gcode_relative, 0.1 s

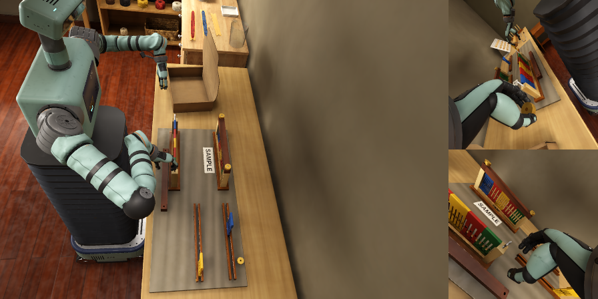R 326 -129 1009, 1 1 -100, 100 0 1, 41, tips 13 13 104, 20 66 105, 6 66 105. L 298 351 1030, 0 0 -100, -35 94 0, 20, tips 14 -22 105, 21 -54 105, 6 -55 105. Base. Camera 353 -841 2058, 17 60 -78, 99 -9 14

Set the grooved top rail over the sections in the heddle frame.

T1 G91 G1 X-1.2 Y-12.2 Z-14.9 A0.0 B0.0 C0.0 S41.2
T2 G91 G1 X-0.2 Y-0.5 Z0.0 A0.0 B0.0 C0.0 S5.0
